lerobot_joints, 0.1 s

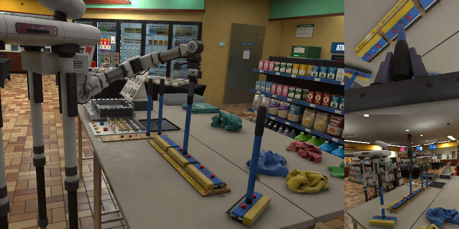R joints -4 108 75 81 73 108 150, 658 -341 369, -2 1 -100, 80 60 -1, 29. Torso joints 675. Base. Camera -419 -1160 583, 73 64 -24, 66 -74 6
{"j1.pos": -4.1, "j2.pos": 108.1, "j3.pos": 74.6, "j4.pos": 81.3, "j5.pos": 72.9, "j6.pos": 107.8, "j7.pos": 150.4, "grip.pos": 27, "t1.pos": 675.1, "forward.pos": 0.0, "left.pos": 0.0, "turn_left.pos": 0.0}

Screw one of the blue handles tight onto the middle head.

{"j1.pos": -4.0, "j2.pos": 108.1, "j3.pos": 74.6, "j4.pos": 81.3, "j5.pos": 72.9, "j6.pos": 107.9, "j7.pos": 150.9, "grip.pos": 37, "t1.pos": 675.1, "forward.pos": -0.2, "left.pos": -0.1, "turn_left.pos": 0.0}
